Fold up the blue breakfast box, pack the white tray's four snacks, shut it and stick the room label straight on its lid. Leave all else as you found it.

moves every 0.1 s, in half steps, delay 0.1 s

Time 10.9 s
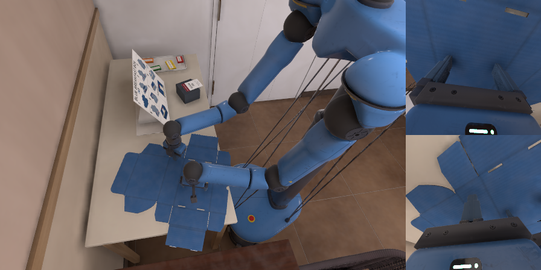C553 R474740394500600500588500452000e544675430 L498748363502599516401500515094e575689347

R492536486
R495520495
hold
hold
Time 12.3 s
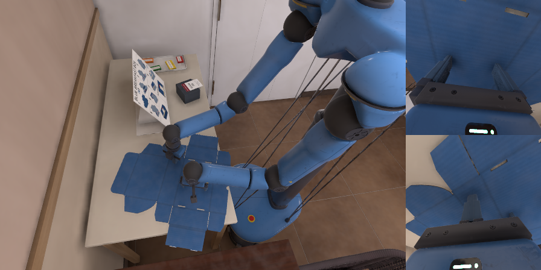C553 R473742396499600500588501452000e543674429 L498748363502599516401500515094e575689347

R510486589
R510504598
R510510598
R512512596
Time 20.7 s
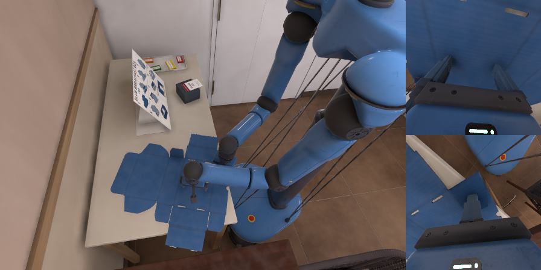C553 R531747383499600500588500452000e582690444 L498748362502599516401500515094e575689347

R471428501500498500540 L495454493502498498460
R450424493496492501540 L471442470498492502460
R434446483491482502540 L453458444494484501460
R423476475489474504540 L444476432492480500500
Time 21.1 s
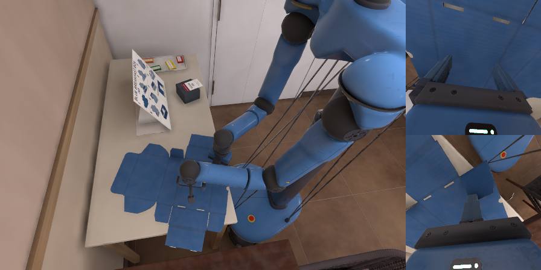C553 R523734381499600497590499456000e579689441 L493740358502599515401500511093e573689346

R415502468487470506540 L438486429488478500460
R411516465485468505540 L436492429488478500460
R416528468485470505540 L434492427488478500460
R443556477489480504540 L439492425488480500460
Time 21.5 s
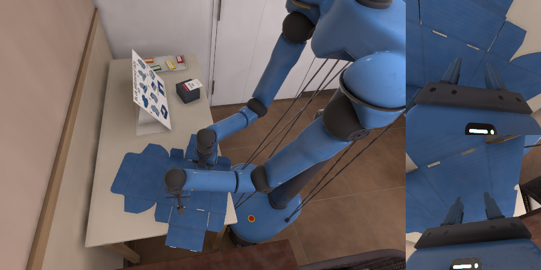C553 R505735374498599487598499478055e568686434 L480737342501600507400501494052e561685343

R474578489495490503532 L443494426490482500460
R492562499 L447502425494486501470
R500534500 L449510423496490501500
R502528500 L454518420
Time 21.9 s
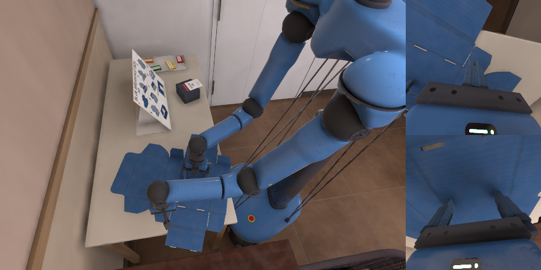C553 R499747372498599483599500485094e562684431 L467736325501600501402501482000e547678338

R502530500 L459528427
R502534500 L474548456
L490562488
L497556507
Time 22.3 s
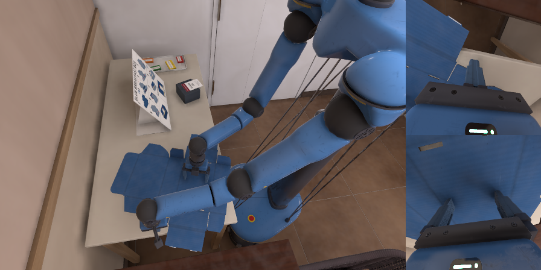C553 R499748372497599483599500485094e562683431 L461744313500600501402500480000e536670331

L497538514
L497520514
L499512516
R502532500498500500500 L499510524
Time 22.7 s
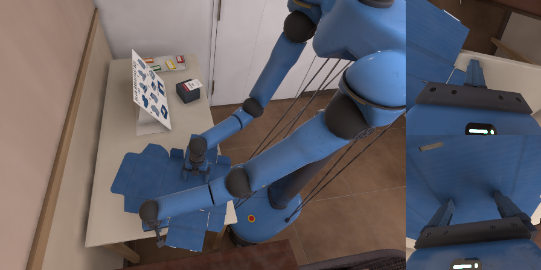C553 R499748372497599484599500485094e562683431 L461749315499600500402499480000e535669332

L501510527
L500506520
L500500512
L500486510
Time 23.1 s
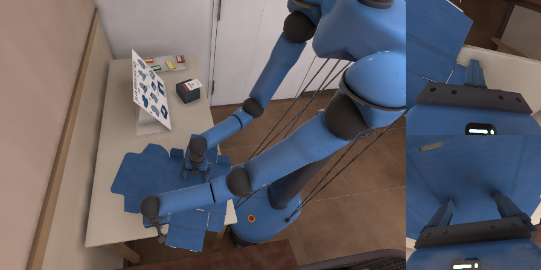C553 R499748372497599484599500485094e562684431 L461749318499600499402499480000e537671334

L500472512
L501468516
L500468520
L501468525
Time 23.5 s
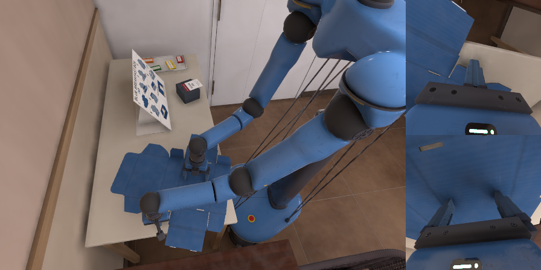C553 R499748372497599484599500485094e562684431 L462742319499600499402499480000e539672335

L503470529
L502474535
L503478539
L504482545
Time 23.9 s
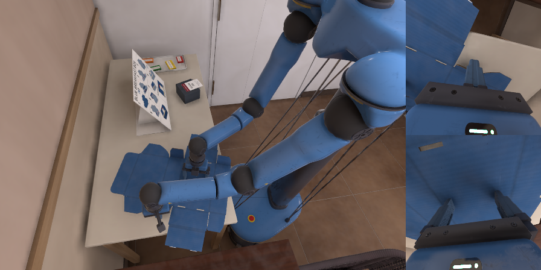C553 R499748372497599483599500485094e562683431 L462734325499600500402499480000e541674337

L505490548500500498500
L505496552
L504504554
L504516556
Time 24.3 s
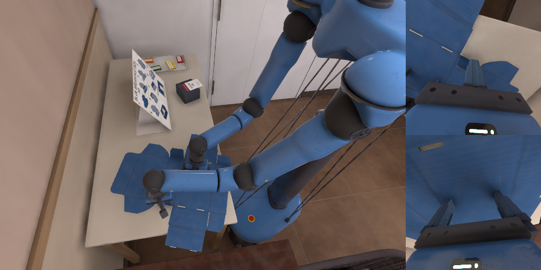C553 R499748372497599483599500485094e562684431 L464732336500600499402499480000e543676341

L504526556
L503538551
L502546543
L502554533
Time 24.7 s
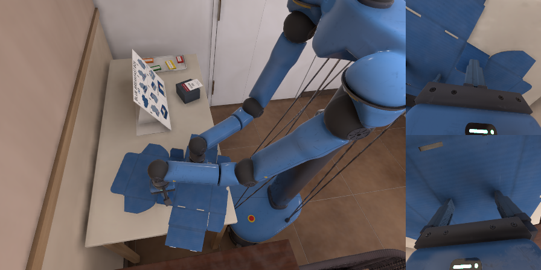C553 R499748372497599483599500485094e562684431 L466738348500600499402500480000e545677346

L500556522
L498540510
L497520504
L496508499
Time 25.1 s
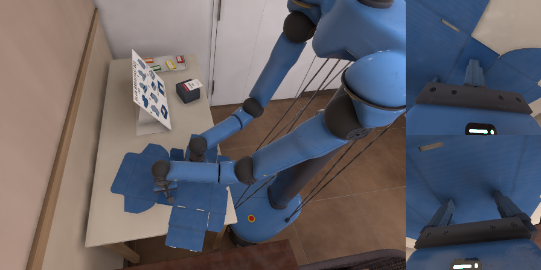C553 R499748372497599483599500485094e562684431 L467746352500600500402500480000e545677348

L496508499
hold
hold
L503462494
L515424486
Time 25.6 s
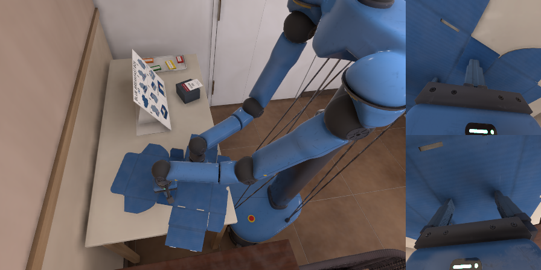C553 R499748372497599483599500485094e562684431 L467743352500600500402500480000e546678348

L537430468
L556460452
L567490437
L574514429
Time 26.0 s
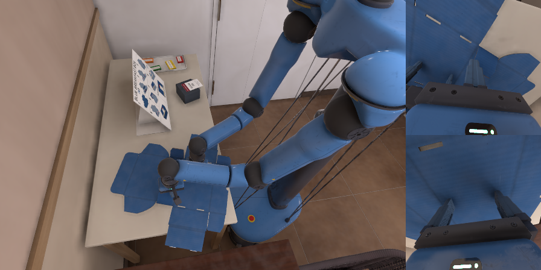C553 R499748372497599483599500485094e562684431 L477732345499600500402499480000e554682346

L575520427
L573518426
L571518424
L568518421
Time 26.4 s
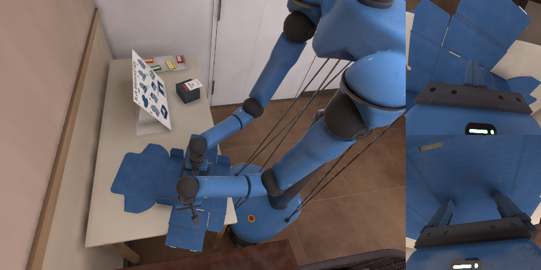C553 R499748372497599483599500485094e562684431 L494735329499600500402500480000e570688342

L566516421
L566516421
L568516421
L563520426
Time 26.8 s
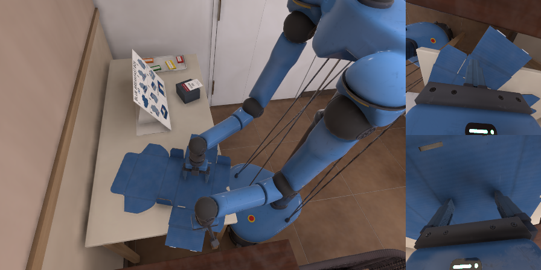C553 R499748372497599483599500485094e562684431 L510738312499600500402500480000e582690341

L537540456
L508558487
L497554506
L496536511
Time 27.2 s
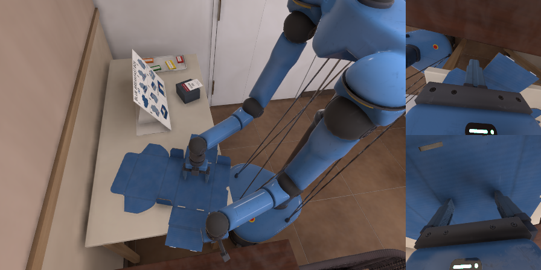C553 R499748372497599483599500485094e562684431 L517747305500600500402500480000e587690342

L497520514
L499508516
L499502518
L499500518
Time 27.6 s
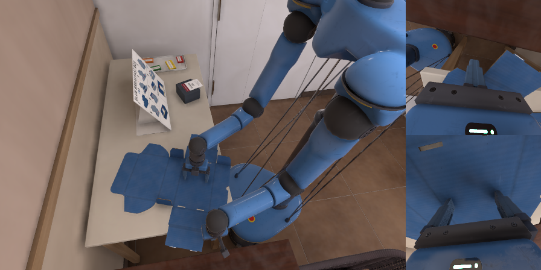C553 R499748372497599483599500485094e562684431 L518750308500600500402500480000e589690343

L498498512
L496494509
L496482509
L498472510
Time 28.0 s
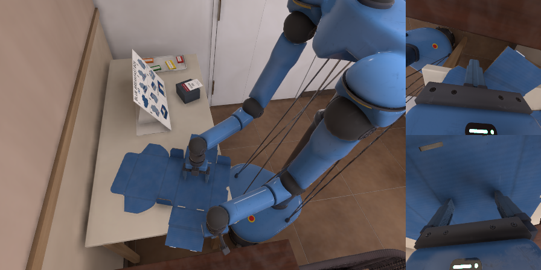C553 R499748372497599484599500485094e562684431 L518749309500600499402499480000e590691344

L497466514
L499466518
L498466522
L499468524
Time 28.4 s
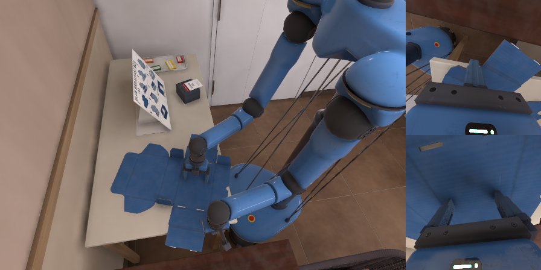C553 R499748372497599483599500485094e562683431 L518740312500600499402499480000e590691344

L500472531
L502474535
L502480541
L502488545
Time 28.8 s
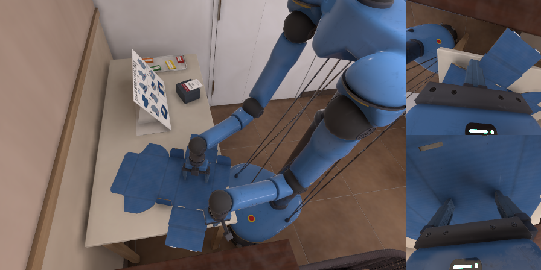C553 R499748372497599483599500485094e562683431 L519733319500600499402499480000e592691345

L503494549
L504502554
L504514556
L502526555
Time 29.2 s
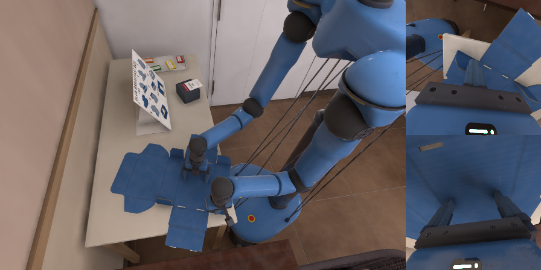C553 R499748372497599483599500485094e562684431 L521732330500600499402500480000e596691346

L503538549
L502546543
L502552533
L500552522
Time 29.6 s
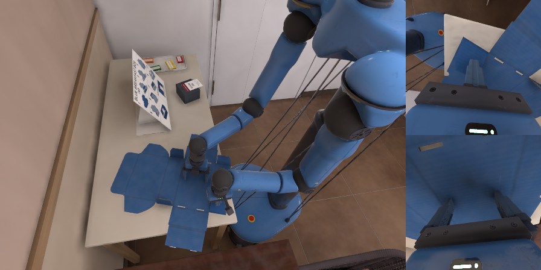C553 R499748372497599483599500485094e562684431 L523740341500600499402500480000e601690346

L498538512
L497520504
L496510499
hold
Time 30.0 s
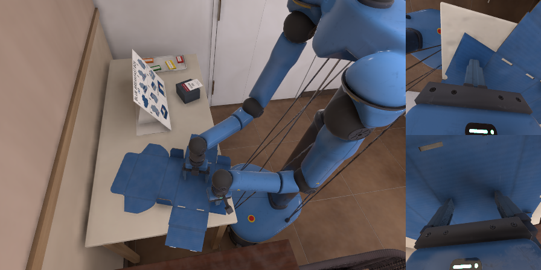C553 R499748372497599483599500485094e562683431 L523746343500600500402500480000e602690345

hold
L496500489500508498540
L497492481500516498540
L496488477500520500540
L496486477500518500540
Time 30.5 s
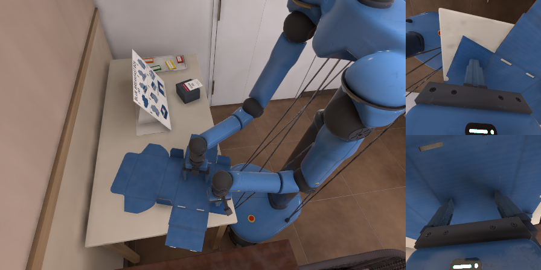C553 R499748372497599483599500485094e562684431 L523745342500600500401500486000e602690346

L496486477500518500540
L496486477500518500540
L496486477500518498540
L496486477500518498534
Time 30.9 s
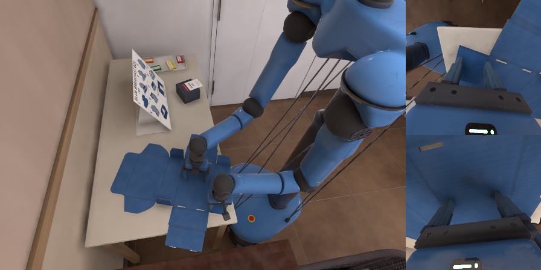C553 R499748372497599483599500485094e562684431 L523742337499600500400499500056e602690346

L496486479500518500500
L496488479500516500509
L496494487500510498500
L493500495
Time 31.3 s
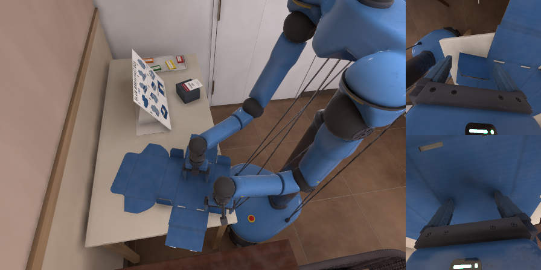C553 R499748372497599483599500485094e562684431 L524738332500600500401500514094e601690347

L480502500
L469500502498500500500
L465486504
L463472503
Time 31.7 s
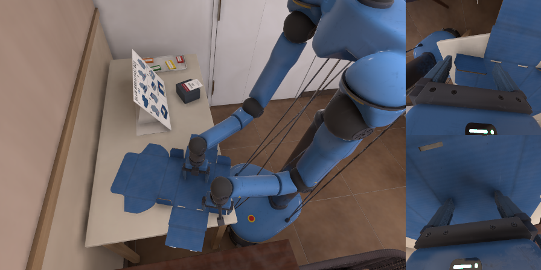C553 R499748372497599483599500485094e562684431 L521738332500600500401500515094e598690346

L458468504
L452472505
L446478506
L442484505502500502500
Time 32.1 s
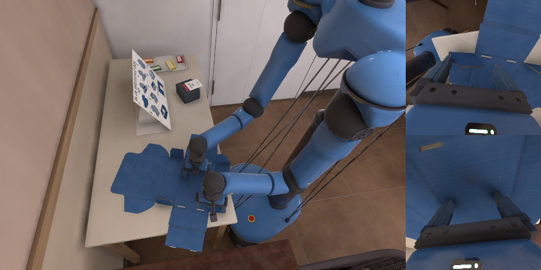C553 R499748372497599483599500485094e562683431 L514731334501600499401501515094e589691345

L440494507
L440500507
L440508507
L442516505
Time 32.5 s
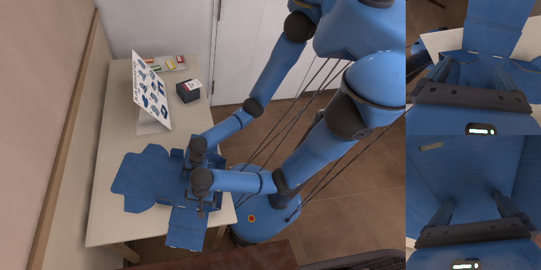C553 R499748372497599483599500485094e562683431 L503727335501600500401501515094e578689344

L444524506
R502526500500500500460 L450528505
R502492500500500500460 L469526502
R502452500500500500460 L488518500
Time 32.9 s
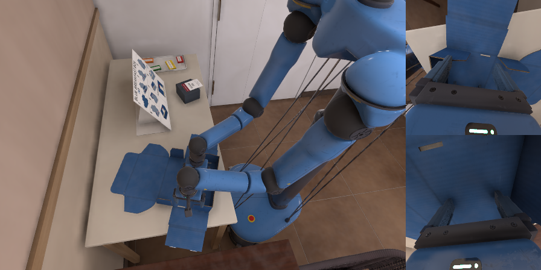C553 R499748372497599483599500485094e562684431 L492730337501600500401501515094e569687343

R500414498
R509408498500500500465 L504508499
R530426483
R551450467504500499500
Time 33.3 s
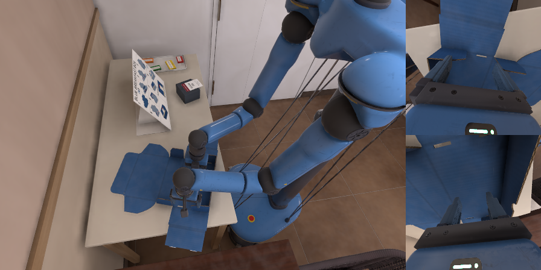C553 R499733372497598483599500485054e563684432 L490731337501600500401501515094e568687343

R565474455
R567498449504502499500
R546536460
R520570471502500498500
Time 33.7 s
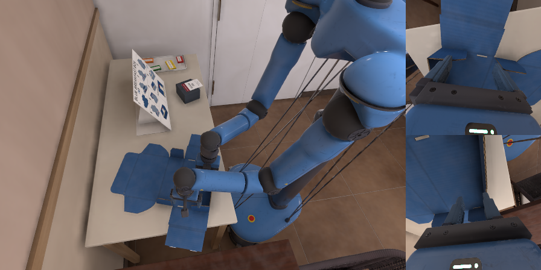C553 R512727363497599485599501484044e567685429 L490731337501600500401501515094e568687343

R502588480
R492588486
R491566494
R492540500
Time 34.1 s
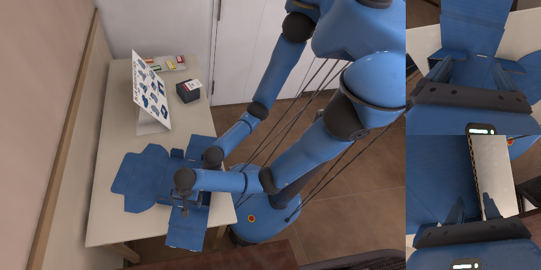C553 R514744358498599487599500484044e567684427 L490731337501600500401501515094e568687343

R494530501
R498532500
R498534500
hold
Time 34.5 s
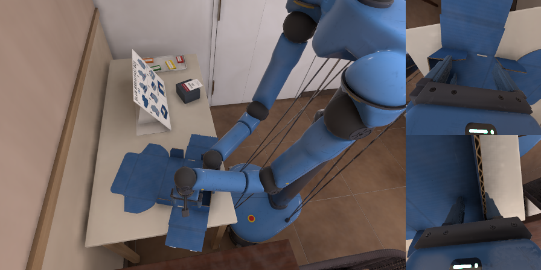C553 R513748358496599487599502484044e566683426 L491731337500600499401500516093e568687343

hold
hold
hold
L499490496
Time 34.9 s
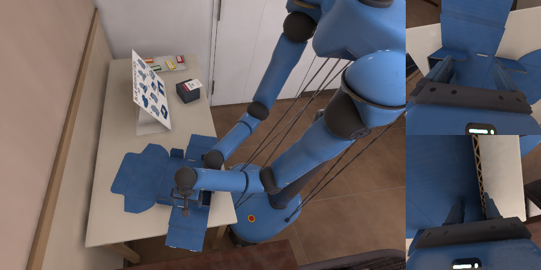C553 R513748358495599487599503484043e567683426 L491731337500600500401500515094e568687343

L493470497
L457472502
L423488508
L408496511
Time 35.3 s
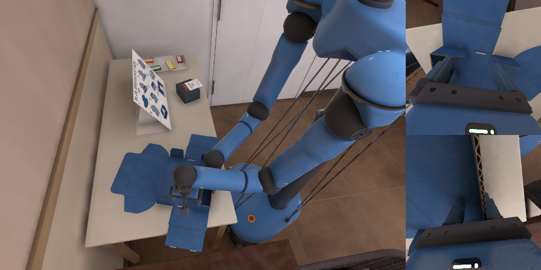C553 R513748358495599488599503484044e567684426 L488726338500600500401500515094e565686343

L408500511
L419516509
L433538508
L459564502
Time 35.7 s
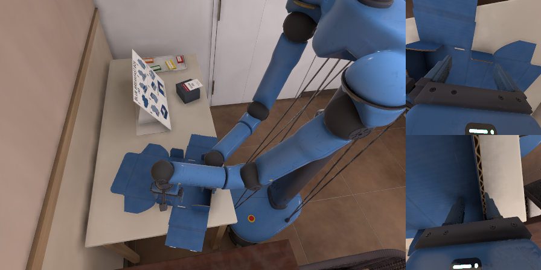C553 R513748358495599488599503484043e567684426 L468727341500600500401500515094e545677343

L486578499
L509556496
L526520493
L528490491
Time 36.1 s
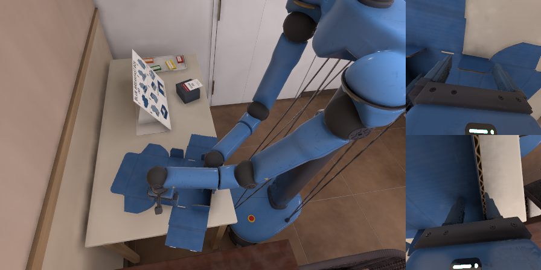C553 R513748358495599488599503484043e567684426 L466738341500600500401500515094e545677343

L528476491
L534474492
L540480491
L547486488
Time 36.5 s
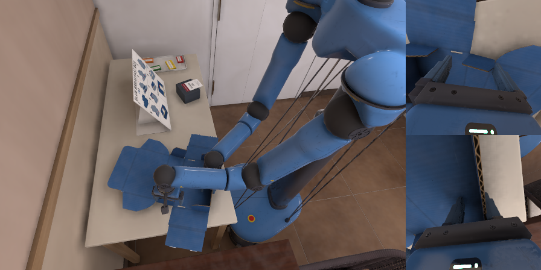C553 R513748358495599488599503484043e567683426 L472732340498600500401498515094e552681343

L549492487
L551500489
L551506489
L551512489500500490500
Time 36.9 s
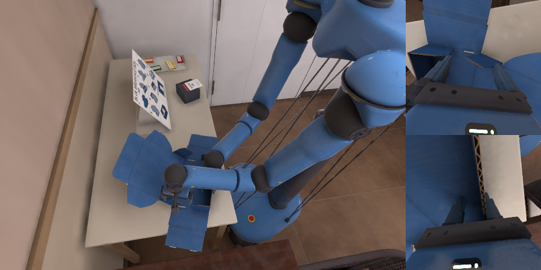C553 R513748358495599488599503484043e567683426 L482728339497600500401497515094e561685343

L549516489499500486500
L549524489499500486500
L543530490500500490483
L526532493
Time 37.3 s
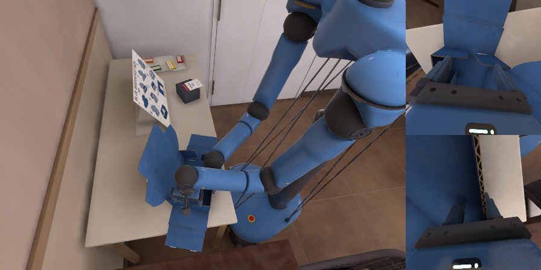C553 R513748358495599488599503484043e567683426 L493728337501600499401501515094e569687343

R498532500 L507530495501500496500
L499528496500500498500
L497524495
L499524496
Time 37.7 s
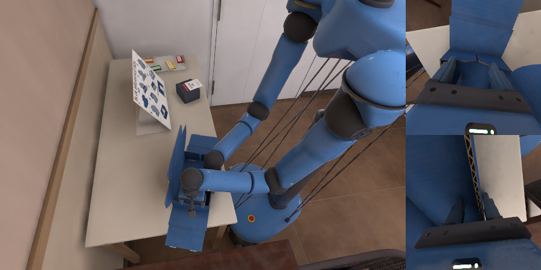C553 R513748358495599487599503484043e567683426 L496731336501600499401501515077e573688343

hold
hold
R500486500 L496524497502500500500
R500440500
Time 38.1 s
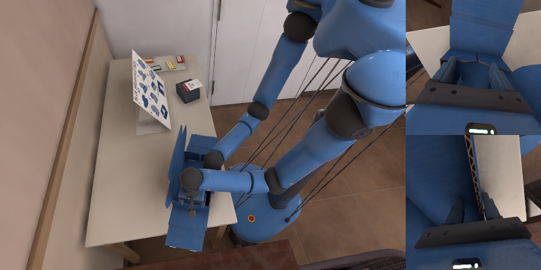C553 R513748358495599487599503484044e566683426 L496731336501600499401501515077e572688343

R496400497497500495500
R499398506498504498460
R496430532501516496460 L498524498
R493466558503530494460
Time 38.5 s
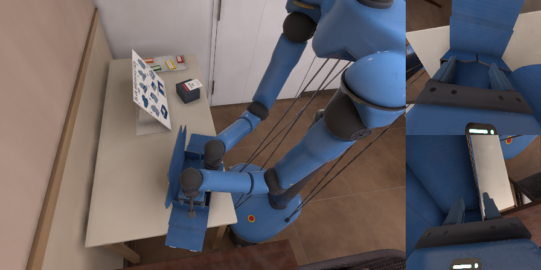C553 R514729360497599486598501481044e567684427 L496731336501600499401501515077e573688343

R491488570503538494500
R491498570503538496500
R491502568503536496500
R491502570503538496500
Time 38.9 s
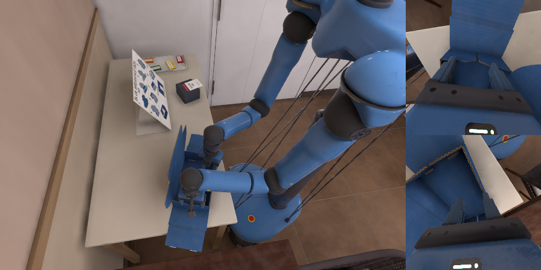C553 R513726375496599489589498455044e570686434 L496731336501600499401501515077e573688343

R489502569503538496500
R489502567505538497467
R491502568505538497500
R491502570503536496500
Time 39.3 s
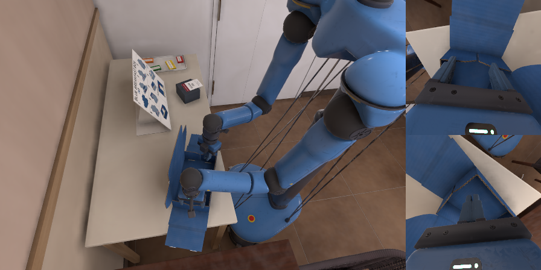C553 R512725391496600491573497431000e574689441 L496731336501600499401501515077e573688343

R491502570503536496500
R491502568503538496500
R491502568505538497500
R489502567505536497500
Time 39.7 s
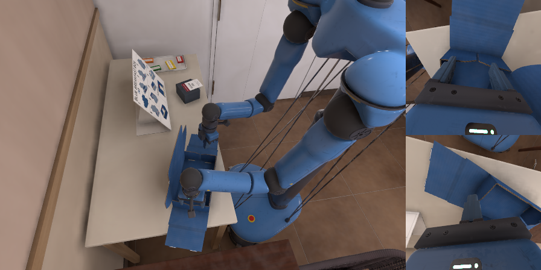C553 R511725406496600494550497414000e579690447 L496731336501600499401501515077e573688343

R491502568503536496500
R491502568503538496500
R491504570503538496500
R493510570503538496500
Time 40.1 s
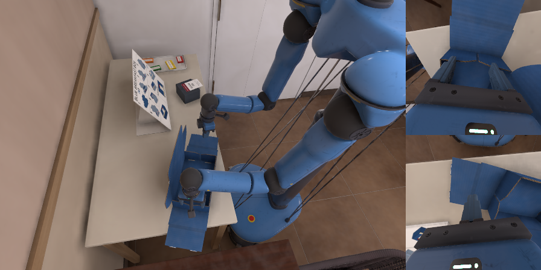C553 R509725424497600497520497402000e583690451 L496731336501600499401501515077e573688343

R497526571505536497500
R498542573505536497500
R503562572503534496500
R504576564503530496500
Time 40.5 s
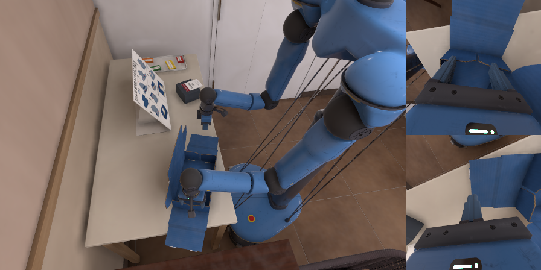C553 R510732438499600499495499400000e586691452 L496731336501600499401501515077e573688343

R504578535502518498500
R499570506
R496554489
R493534482
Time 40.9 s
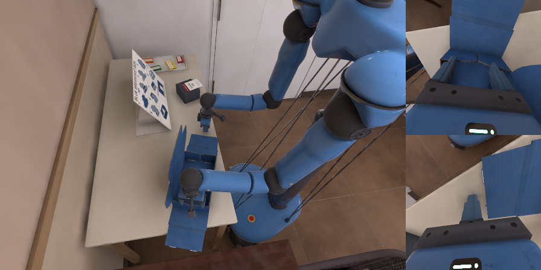C553 R511748445500600500484500401000e590691453 L496731336501600499401501515077e573688343

R494516480
R493514474
R492514468
R490512466
